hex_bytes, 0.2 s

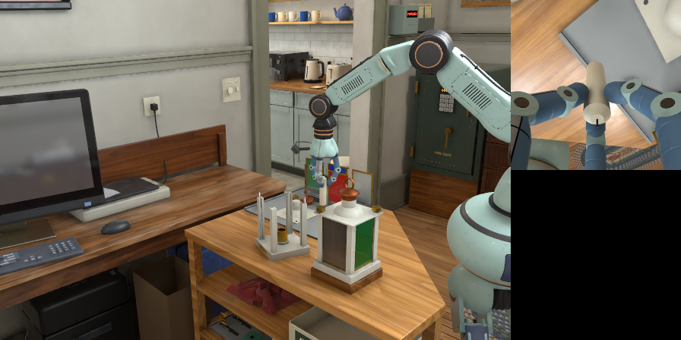R 204 514 1497, 0 100 1, 41 -1 91, 17, tips 0 -16 146, 14 8 146, -15 8 146. Base. Camera 693, -1 30 95, 100 3 0

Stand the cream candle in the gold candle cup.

8DA5D775F7ED800707FC5800800800800800800800800800800800800
